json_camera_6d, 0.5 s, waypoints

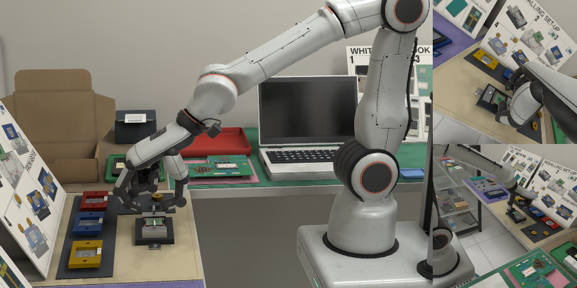R -135 141 1508, -2 95 30, -100 1 -10, 20, tips 24 37 155, 24 94 156, 9 62 94, -14 60 82, -31 58 75. Base. Camera 648, 1 -95 -31
{"arm": {"position": [-0.135, 0.141, 1.508], "rotation": [0.097, 0.300, -0.949, -0.995, 0.008, -0.099], "gripper": 0.020, "thumb": [0.024, 0.037, 0.155], "index": [0.024, 0.094, 0.156], "middle": [0.009, 0.062, 0.094], "ring": [-0.014, 0.060, 0.082], "little": [-0.031, 0.058, 0.075]}, "base": [0.000, 0.000, 0.000]}

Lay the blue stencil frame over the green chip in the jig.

{"arm": {"position": [-0.233, 0.104, 1.507], "rotation": [0.076, 0.308, -0.948, -0.997, 0.016, -0.075], "gripper": 0.056, "thumb": [0.022, 0.013, 0.176], "index": [0.021, 0.120, 0.178], "middle": [0.009, 0.062, 0.104], "ring": [-0.014, 0.059, 0.091], "little": [-0.030, 0.057, 0.083]}, "base": [0.000, 0.000, 0.000]}
